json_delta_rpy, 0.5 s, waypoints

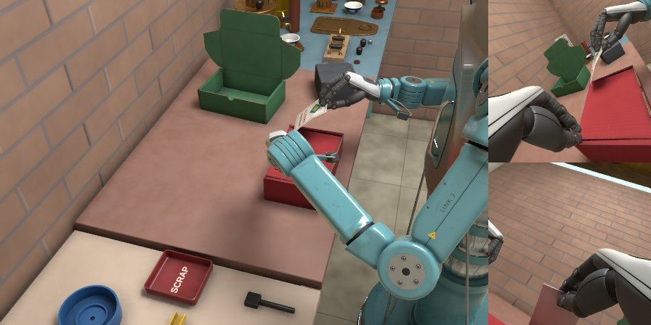R 409 -94 178, 77 42 -49, 53 3 85, 0, tips 15 39 124, 22 50 125, 4 51 125. L 460 127 137, 5 -27 -96, -55 79 -26, 0, tips 15 -40 125, 21 -51 125, 4 -53 126. Base. Camera 235 942 849, 28 -72 -64, -94 -33 -5

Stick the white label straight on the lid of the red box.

{"right": {"position": {"x": 3.2, "y": 89.3, "z": -4.2}, "rotation": {"roll": 0.0, "pitch": 0.0, "yaw": -3.8}, "thumb": {"thumb_x": 0.0, "thumb_y": 9.0, "thumb_z": -3.0}, "index": {"index_x": -1.0, "index_y": -6.0, "index_z": -3.0}, "middle": {"middle_x": 0.0, "middle_y": -2.0, "middle_z": -1.0}}, "left": {"position": {"x": 11.8, "y": -1.3, "z": 2.3}, "rotation": {"roll": 3.2, "pitch": -5.5, "yaw": -14.3}, "thumb": {"thumb_x": -0.5, "thumb_y": -5.8, "thumb_z": -2.3}, "index": {"index_x": 0.0, "index_y": 3.2, "index_z": -0.9}, "middle": {"middle_x": -0.1, "middle_y": 1.7, "middle_z": -1.3}}, "base": {"forward": 0.0, "left": -0.2, "turn_left": 0.0}}
